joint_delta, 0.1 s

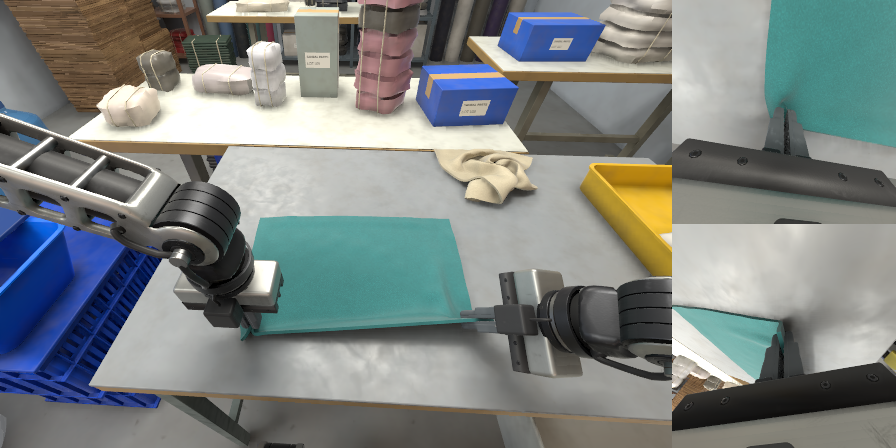R joints 79 80 -108 144 -133 45 -19, 323 -183 765, 39 39 -83, -90 -2 -43, 3. L joints 105 40 -122 133 -100 66 -88, 308 138 765, 5 -1 -100, 0 -100 1, 3. Torso joints 289. Base. Head 3 46. Camera 121 4 1163, 70 4 -72, 5 -100 0

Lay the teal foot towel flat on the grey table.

R491505496504485497506497 L493498496502495501505499 E499500
